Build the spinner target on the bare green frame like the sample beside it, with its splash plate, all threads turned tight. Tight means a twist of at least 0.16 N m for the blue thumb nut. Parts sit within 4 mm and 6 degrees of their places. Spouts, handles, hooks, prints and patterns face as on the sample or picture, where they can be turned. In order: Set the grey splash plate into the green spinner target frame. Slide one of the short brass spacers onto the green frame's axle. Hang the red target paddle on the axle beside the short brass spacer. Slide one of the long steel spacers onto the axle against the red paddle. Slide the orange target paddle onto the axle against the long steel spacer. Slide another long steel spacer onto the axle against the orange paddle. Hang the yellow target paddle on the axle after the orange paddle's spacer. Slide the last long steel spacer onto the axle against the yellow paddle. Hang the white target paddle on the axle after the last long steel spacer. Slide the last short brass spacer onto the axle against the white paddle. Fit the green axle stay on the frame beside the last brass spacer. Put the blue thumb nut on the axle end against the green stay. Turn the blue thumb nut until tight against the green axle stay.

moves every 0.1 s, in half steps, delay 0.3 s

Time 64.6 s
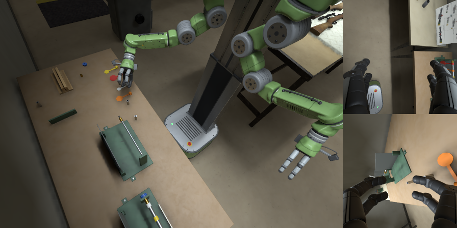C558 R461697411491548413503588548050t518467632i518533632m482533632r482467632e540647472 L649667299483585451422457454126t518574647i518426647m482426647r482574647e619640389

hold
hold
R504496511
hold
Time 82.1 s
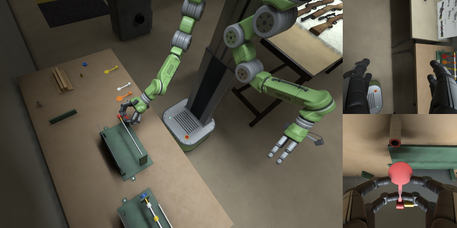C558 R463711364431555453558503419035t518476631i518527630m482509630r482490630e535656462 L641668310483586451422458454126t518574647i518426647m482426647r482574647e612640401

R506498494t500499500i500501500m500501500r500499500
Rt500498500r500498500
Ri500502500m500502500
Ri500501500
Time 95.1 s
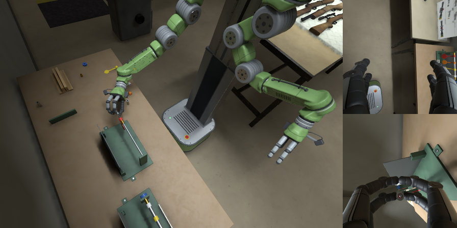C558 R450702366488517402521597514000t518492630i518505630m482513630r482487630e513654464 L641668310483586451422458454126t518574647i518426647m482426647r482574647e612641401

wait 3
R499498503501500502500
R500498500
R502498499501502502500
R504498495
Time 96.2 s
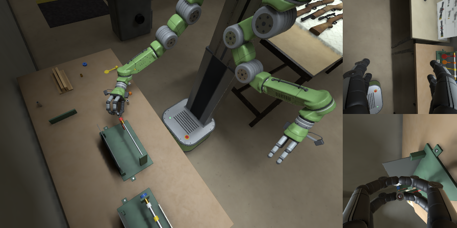C558 R450702365487517402521597514000t518492630i518505630m482513630r482487630e514654464 L641668310483586451422458454126t518574647i518426647m482426647r482574647e612641401

R503498498
hold
hold
hold
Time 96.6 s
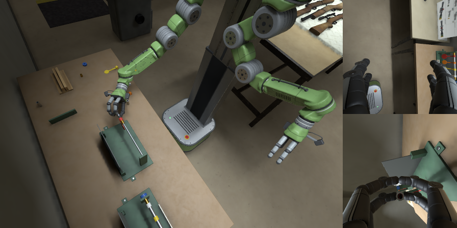C558 R451702363487517402521597514000t518492630i518505630m482513630r482487630e514654463 L641668310483586451422458454126t518574647i518426647m482426647r482574647e612641401

R503498501
R507498496
R510498489
R513498483
R516498476
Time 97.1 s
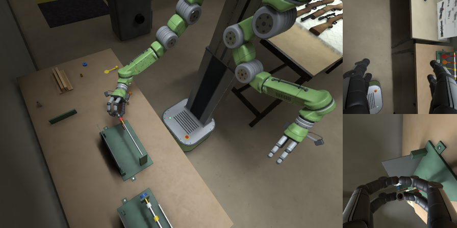C558 R451702363487517402521597514000t518492630i518505630m482513630r482487630e514654463 L641668310483586451422458454126t518574647i518426647m482426647r482574647e612641401

R521498473
R519498474
R519498477
R515498482
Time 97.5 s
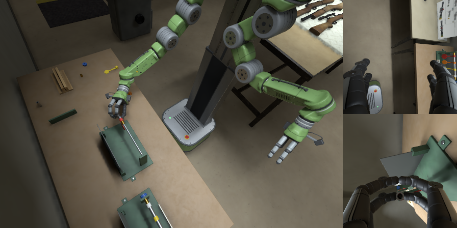C558 R454702359487517402521597514000t518492630i518505630m482513630r482487630e515654461 L641668310483586451422458454126t518574647i518426647m482426647r482574647e612641401

R511498487
R508498493t500498500i500502500m500500499r500499500
R505498497t500491501i500511501m500505500r500495500
Rt500487501i500516501m500508501r500492501
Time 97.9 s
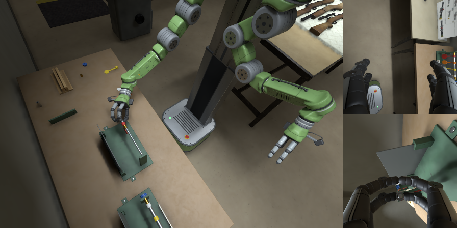C558 R458702354487517402521597514000t518492630i518505630m482513630r482487630e516653459 L641668310483586451422458454126t518574647i518426647m482426647r482574647e612641401

Rt500489500m500508501r500493501
Ri500508500
Rm500502500
hold
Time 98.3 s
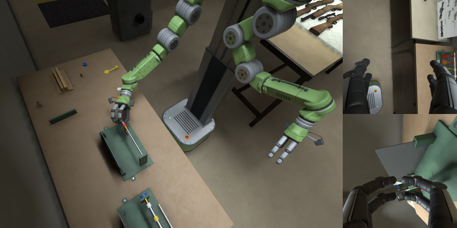C558 R458702353487517402521597514019t518481631i518517631m482519630r482481630e516653459 L641668310483586451422458454126t518574647i518426647m482426647r482574647e612641401

Rr500499500
hold
R499498505
R496498509
R490498518
R483496529501500502500
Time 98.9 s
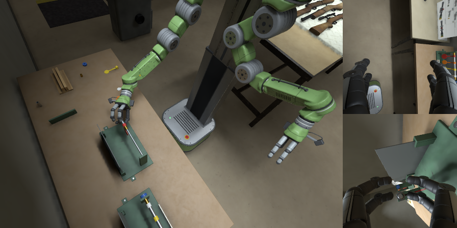C558 R458702353487517402521597514028t518478630i518522631m482522631r482478631e516653459 L641668310483586451422458454126t518574647i518426647m482426647r482574647e612641401

R479490546505498504500
R480482556511498507500t500501500r500501500
R488476566523496512500t500503499i500496498m500496498r500504498
R495472569533494515500t500502500i500498500m500498500r500502500
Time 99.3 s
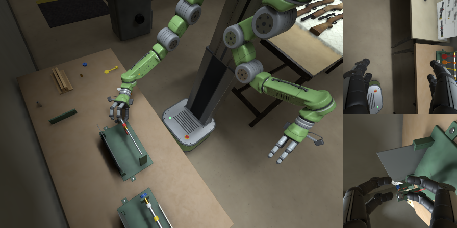C558 R456702357487518402520597515028t518478630i518522631m482522631r482478631e516654462 L641668310483586451422458454126t518574647i518426647m482426647r482574647e612641401

R500478570542490519500t500503499i500496498m500495498r500504498
R505488570547488520500t500500501i500500501m500500501r500500501
R504500568549486519500i500501501
R505508567548484518500
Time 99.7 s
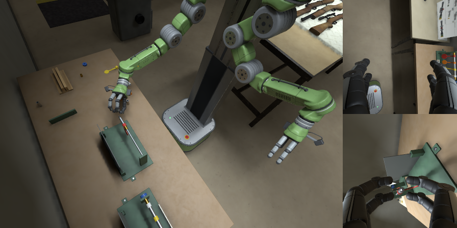C558 R453698368488531406513595529024t518480630i518520630m482520630r482480630e521653469 L641668310483586451422458454126t518574647i518426647m482426647r482574647e612641401

R504514565548482518500
R504520565550480517500
R503522563549478515500
R505526562549476512500
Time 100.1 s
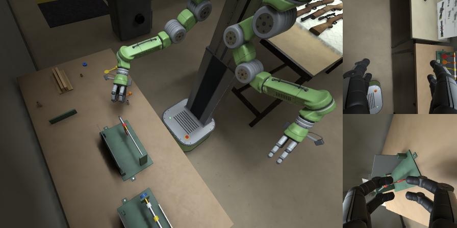C558 R454698382490558419496581559024t518480631i518520630m482519631r482481631e525649473 L641668310483586451422458454126t518574647i518426647m482426647r482574647e612641401

R505530562548474511500
R506532560547474509500
R506538557548472506500
R504540553549472503500
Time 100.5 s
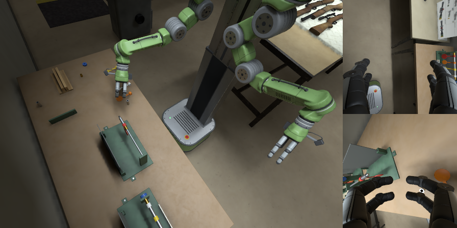C558 R455704396492581442479555581024t518480631i518520631m482520631r482481631e525645473 L641668310483586451422458454126t518574647i518426647m482426647r482574647e612641401

R504544549546472503500
R504546545542474500500
R504542533535478500500
R502534522528484500500
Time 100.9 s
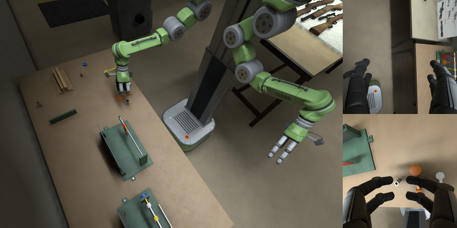C558 R456712408496596471460525588024t518480631i518520631m482520631r482481631e522643470 L641668310483586451422458454126t518574647i518426647m482426647r482574647e612641401

R504522514516490500500
R502510508509494499500
R500504504
hold
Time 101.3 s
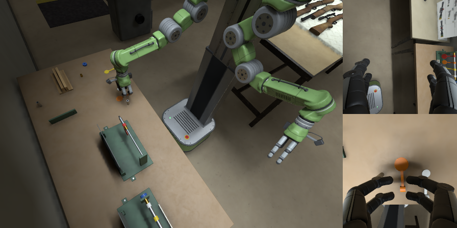C558 R456721416499600497446502584024t518480631i518520631m482520631r482481631e517643464 L641668310483586451422458454126t518574647i518426647m482426647r482574647e612641401

hold
hold
R501500502
hold
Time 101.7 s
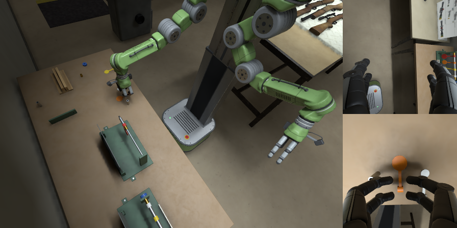C558 R456722417500600500445500583024t518480631i518520631m482520631r482481631e516643463 L641668310483586451422458454126t518574647i518426647m482426647r482574647e612641401

R501500502
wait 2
R501504502
R501510502
R499522503
R498532501500498500500
R499538503
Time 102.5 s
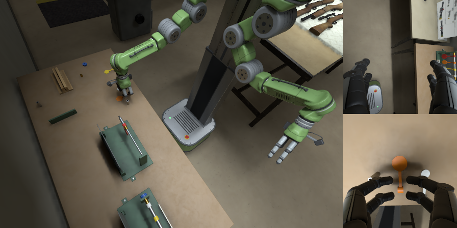C558 R457724417500600500445500583024t518480631i518520631m482520631r482481631e516643463 L641668310483586451422458454126t518574647i518426647m482426647r482574647e612641401

R500536500
R501530502
R501520502
R502510503
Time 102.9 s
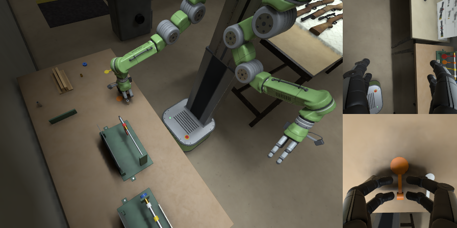C558 R456731417500600500444500583024t518480631i518520631m482520631r482481631e514644462 L641668310483586451422458454126t518574647i518426647m482426647r482574647e612641401

R501504502
hold
Rr500499500
Rt500503500i500497500m500497500r500503500
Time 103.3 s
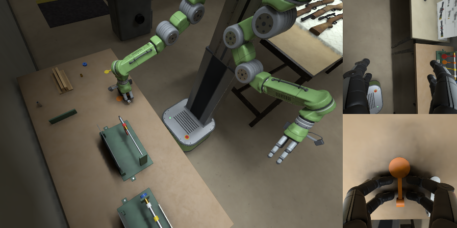C558 R456734417500600500444500583024t518480631i518520631m482520631r482481631e514645461 L641668310483586451422458454126t518574647i518426647m482426647r482574647e612641401

Rt500505500i500495500m500495500r500505500
Rt500505500
Rt500504500i500495500m500495500r500505500
Rt500503500i500495500m500495500r500505500
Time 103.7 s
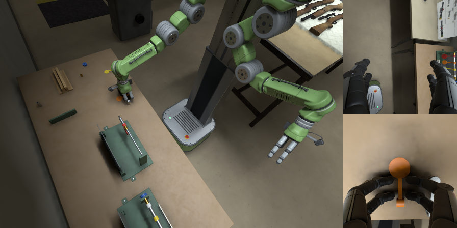C558 R456734417500600500444500583019t518483631i518518631m482517630r482483630e514645461 L641668310483586451422458454126t518574647i518426647m482426647r482574647e612641401

Rt500503500i500495500m500495500r500505500
Rt500503500i500495500m500495500r500505500
Rt500504500i500495500m500501500r500499500
Rt500504500i500495500
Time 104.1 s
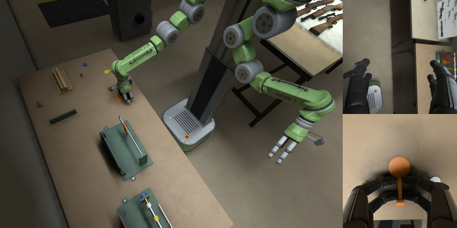C558 R456734417500600500444500583010t518487631i518513631m482513630r482488630e514645461 L641668310483586451422458454126t518574647i518426647m482426647r482574647e612641401

Rt500502500i500499500
Rt500502498i500494497m500492497r500508497
Rt500506495i500489493m500487493r500513493
Rt500508494i500485490m500484491r500516491
R501498502t500507496i500488493m500489494r500512494
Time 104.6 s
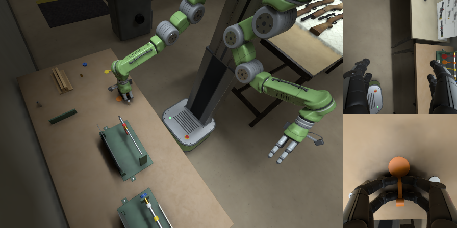C558 R456734417499600500444500583005t518489631i518510631m482513631r482487631e514645461 L641668310483586451422458454126t518574647i518426647m482426647r482574647e612641401

R501492502t500506497i500489494
R502480503t500506497i500489494m500488494r500513493
R501466502m500488493r500513492
R501454502
